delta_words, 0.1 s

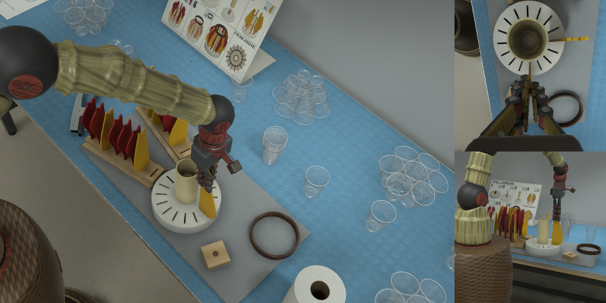R 45 1047 647, -1 100 0, 72 1 70, 3. Base. Camera 2096, 8 81 58, 100 -9 0

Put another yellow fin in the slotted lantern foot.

R down 1 tipaway 0 close 3
